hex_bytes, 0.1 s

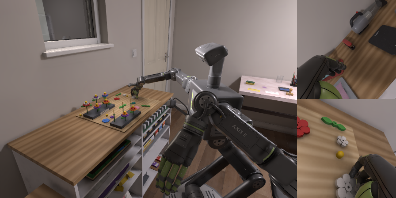R -125 632 1480, 0 100 0, -51 0 86, 24, tips 16 20 106, 16 75 107, 6 44 66, -9 40 58, -21 40 53. L 76 400 381, 0 100 0, 70 0 71, 96, tips 15 12 123, 21 -106 124, 4 -106 125, -13 -107 122, -28 -104 102. Base. Camera 637, 0 40 92, 100 -1 0

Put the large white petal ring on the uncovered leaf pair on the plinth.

8337C877D7FE7FD7E5E6C800800800800800800800800800800800800800800800800800800800800800000800800800800800800800800800800800800800800800800800800
